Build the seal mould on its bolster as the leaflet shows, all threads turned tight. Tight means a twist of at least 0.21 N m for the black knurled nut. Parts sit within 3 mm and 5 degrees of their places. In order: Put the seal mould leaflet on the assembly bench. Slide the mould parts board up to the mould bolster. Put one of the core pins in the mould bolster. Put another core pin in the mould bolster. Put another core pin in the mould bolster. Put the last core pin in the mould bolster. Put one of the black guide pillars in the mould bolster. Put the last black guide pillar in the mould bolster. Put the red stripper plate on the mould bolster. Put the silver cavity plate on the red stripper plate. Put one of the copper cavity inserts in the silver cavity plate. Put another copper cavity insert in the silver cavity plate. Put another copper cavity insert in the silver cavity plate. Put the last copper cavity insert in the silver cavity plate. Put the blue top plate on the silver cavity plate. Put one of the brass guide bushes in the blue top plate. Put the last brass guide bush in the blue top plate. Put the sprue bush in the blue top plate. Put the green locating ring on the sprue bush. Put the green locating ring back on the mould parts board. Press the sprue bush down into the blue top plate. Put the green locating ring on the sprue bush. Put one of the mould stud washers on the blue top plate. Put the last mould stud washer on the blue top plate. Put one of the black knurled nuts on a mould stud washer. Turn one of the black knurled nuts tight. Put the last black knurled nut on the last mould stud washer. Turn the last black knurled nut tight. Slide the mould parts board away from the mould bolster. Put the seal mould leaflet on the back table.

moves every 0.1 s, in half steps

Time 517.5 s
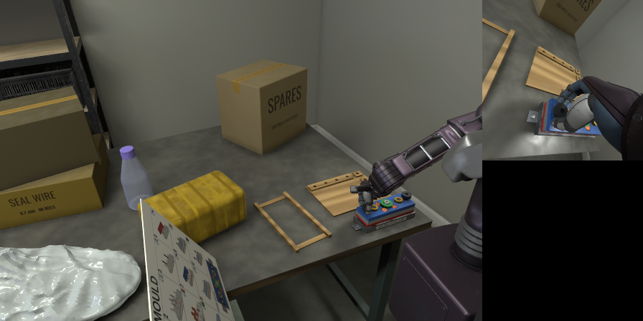C532 R580670445500600500507500600029t509517604i519557605m505559606r492535547l481534544e638595422

Rt503498500i500506500m500505499r500499504
Rm501501500l501499504
Ri501501500r500501503l501499503
Rr500501503
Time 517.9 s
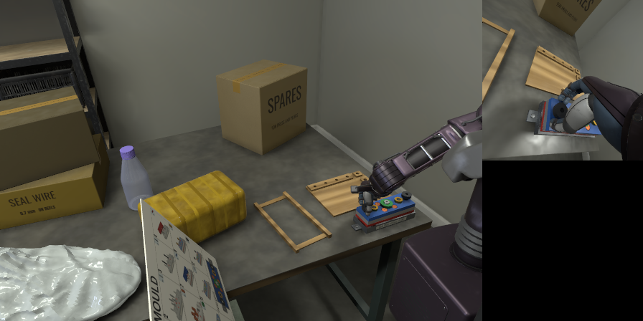C532 R580670444500600500507500600036t512515604i519563605m505564605r492534552l482533548e639595421

Rm500499500r500500504
Rt500501500l500500501
Rl500500501
R498500499500496500500
